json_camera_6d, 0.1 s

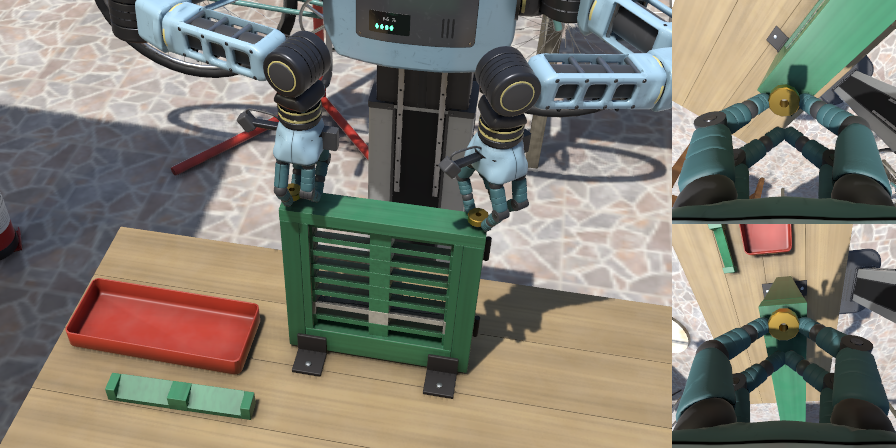R -46 -47 1321, 2 72 69, 28 -67 69, 23, tips 19 -20 131, 19 19 131, -19 7 127, -19 -5 127. L 218 -20 1287, 1 72 70, -48 -60 63, 23, tips 19 20 131, 19 -20 131, -19 -5 127, -19 6 127. Base. Camera 1987, -2 -72 -69
{"right": {"position": [-0.046, -0.047, 1.321], "rotation": [-0.959, -0.184, 0.215, 0.282, -0.668, 0.689], "gripper": 0.023, "thumb": [0.019, -0.020, 0.131], "index": [0.019, 0.019, 0.131], "middle": [-0.019, 0.007, 0.127], "ring": [-0.019, -0.005, 0.127]}, "left": {"position": [0.218, -0.020, 1.287], "rotation": [-0.877, 0.344, -0.337, -0.481, -0.605, 0.635], "gripper": 0.023, "thumb": [0.019, 0.020, 0.131], "index": [0.019, -0.020, 0.131], "middle": [-0.019, -0.005, 0.127], "ring": [-0.019, 0.006, 0.127]}, "base": [0.000, 0.000, 0.000]}

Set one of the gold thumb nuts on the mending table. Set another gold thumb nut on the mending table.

{"right": {"position": [-0.047, -0.057, 1.330], "rotation": [-0.916, 0.290, -0.277, -0.400, -0.631, 0.664], "gripper": 0.008, "thumb": [0.019, -0.004, 0.125], "index": [0.019, -0.005, 0.120], "middle": [-0.019, -0.003, 0.123], "ring": [-0.019, 0.005, 0.121]}, "left": {"position": [0.208, -0.026, 1.292], "rotation": [-0.329, 0.660, -0.675, -0.944, -0.220, 0.246], "gripper": 0.009, "thumb": [0.019, 0.003, 0.125], "index": [0.019, 0.004, 0.121], "middle": [-0.019, 0.005, 0.122], "ring": [-0.019, -0.004, 0.122]}, "base": [0.000, 0.000, 0.000]}
